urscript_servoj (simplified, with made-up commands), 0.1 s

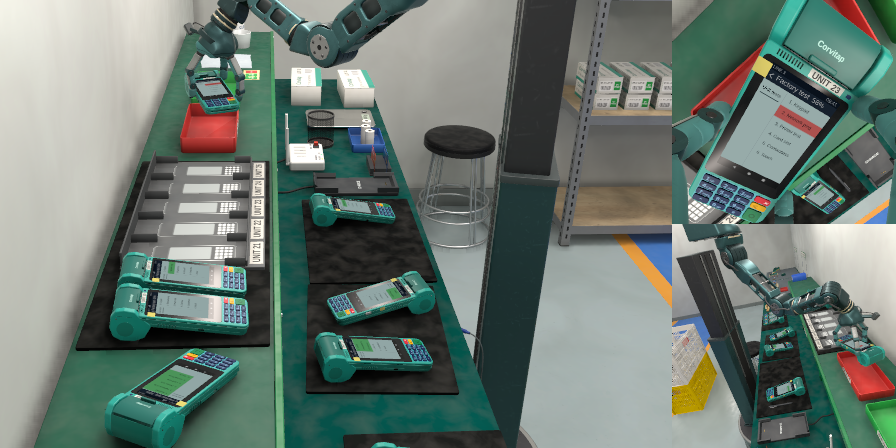R joints 30 43 71 31 -87 118, 602 -252 316, 9 -15 -98, -83 -56 1, 113, tips 0 -59 156, 61 35 152, -56 32 152. Torso joints 813. Base. Camera 22 1591 906, 14 -89 -44, -99 -16 3
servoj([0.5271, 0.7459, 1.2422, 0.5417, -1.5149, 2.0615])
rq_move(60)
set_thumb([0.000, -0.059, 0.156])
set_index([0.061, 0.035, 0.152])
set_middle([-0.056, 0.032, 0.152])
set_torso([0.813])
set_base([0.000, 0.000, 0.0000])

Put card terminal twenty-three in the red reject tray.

servoj([0.5334, 0.7626, 1.1624, 0.4408, -1.3349, 2.1879])
rq_move(86)
set_thumb([0.000, -0.030, 0.153])
set_index([0.053, 0.031, 0.153])
set_middle([-0.044, 0.025, 0.153])
set_base([0.000, 0.000, 0.0006])
